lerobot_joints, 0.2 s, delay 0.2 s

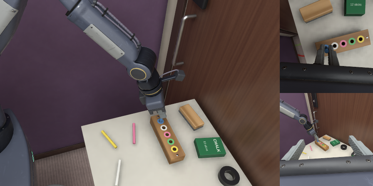R joints 51 0 -1 115 67 86 50, 382 -318 1144, 66 74 -15, 75 -67 1, 110. L joints -16 47 -4 90 -31 27 16, 588 76 883, 36 -12 -93, -33 -94 0, 9. Torso joints 506. Camera 318 -329 1490, 28 62 -74, 94 -34 7
{"right_j1.pos": 51.0, "right_j2.pos": -0.5, "right_j3.pos": -1.0, "right_j4.pos": 114.8, "right_j5.pos": 66.6, "right_j6.pos": 86.0, "right_j7.pos": 50.4, "right_grip.pos": 100, "left_j1.pos": -15.5, "left_j2.pos": 47.4, "left_j3.pos": -3.7, "left_j4.pos": 90.4, "left_j5.pos": -30.6, "left_j6.pos": 27.4, "left_j7.pos": 16.1, "left_grip.pos": 8, "t1.pos": 505.7}

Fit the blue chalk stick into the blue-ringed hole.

{"right_j1.pos": 51.0, "right_j2.pos": -0.5, "right_j3.pos": -1.0, "right_j4.pos": 114.7, "right_j5.pos": 66.6, "right_j6.pos": 86.0, "right_j7.pos": 50.4, "right_grip.pos": 100, "left_j1.pos": -15.5, "left_j2.pos": 48.3, "left_j3.pos": -4.2, "left_j4.pos": 90.5, "left_j5.pos": -30.9, "left_j6.pos": 26.3, "left_j7.pos": 16.4, "left_grip.pos": 21, "t1.pos": 505.7}
